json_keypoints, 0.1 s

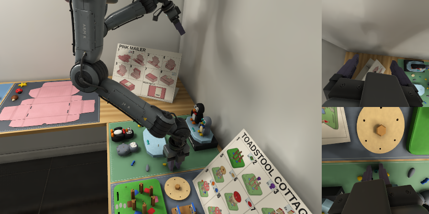R 280 -376 796, 0 0 -100, -97 -23 0, 22. L 410 252 1180, 56 0 -83, 0 -100 0, 94. Base. Camera 107 -920 1514, 15 79 -59, 99 -15 5
{"right": {"points": [280.2, -376.2, 916.5, 300.1, -371.0, 796.4, 259.6, -380.6, 796.5]}, "left": {"points": [342.3, 251.5, 1279.1, 409.8, 194.7, 1179.8, 409.5, 308.7, 1179.8]}, "base": [0.0, 0.0, 0.000]}

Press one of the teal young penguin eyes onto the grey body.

{"right": {"points": [279.9, -375.8, 913.4, 299.9, -370.6, 793.4, 259.5, -380.2, 793.5]}, "left": {"points": [342.3, 251.6, 1279.1, 409.8, 194.8, 1179.7, 409.6, 308.8, 1179.8]}}
